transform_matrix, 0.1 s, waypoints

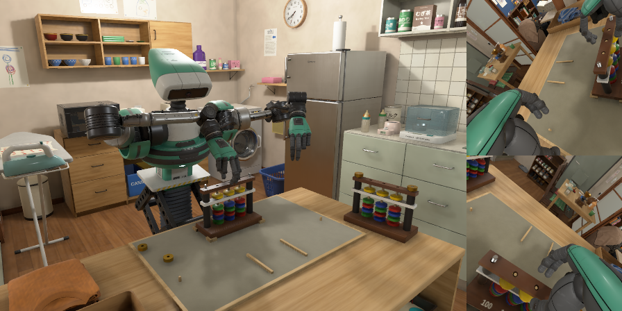R 440 -14 187, -1 2 -100, 100 0 -1, 41, tips 15 18 125, 24 74 126, 7 74 126, -10 41 58, -21 39 53. L 476 255 229, 0 0 -100, -77 64 0, 54, tips 15 -12 125, 23 -81 126, 6 -81 126, -10 -40 66, -21 -39 59. Base. Camera 1298 -607 557, -78 56 -27, 59 81 -2
right matrix: -0.002 1.000 -0.010 0.440 1.000 0.003 0.018 -0.014 0.018 -0.010 -1.000 0.187; gripper: 0.041; thumb: 0.015 0.018 0.125; index: 0.024 0.074 0.126; middle: 0.007 0.074 0.126; ring: -0.010 0.041 0.058; little: -0.021 0.039 0.053
left matrix: -0.644 -0.765 0.001 0.476 -0.765 0.644 -0.003 0.255 0.001 -0.003 -1.000 0.229; gripper: 0.054; thumb: 0.015 -0.012 0.125; index: 0.023 -0.081 0.126; middle: 0.006 -0.081 0.126; ring: -0.010 -0.040 0.066; little: -0.021 -0.039 0.059
base: 0.000 0.000 0.000

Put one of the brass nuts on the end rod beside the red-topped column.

right matrix: -0.010 1.000 -0.002 0.444 1.000 0.011 0.009 -0.031 0.009 -0.002 -1.000 0.212; gripper: 0.046; thumb: 0.015 0.016 0.125; index: 0.024 0.077 0.126; middle: 0.007 0.077 0.126; ring: -0.010 0.041 0.062; little: -0.021 0.039 0.055
left matrix: -0.637 -0.771 -0.001 0.476 -0.771 0.637 -0.002 0.255 0.003 0.000 -1.000 0.229; index: 0.024 -0.081 0.126; middle: 0.006 -0.082 0.126
base: 0.000 0.000 -0.001
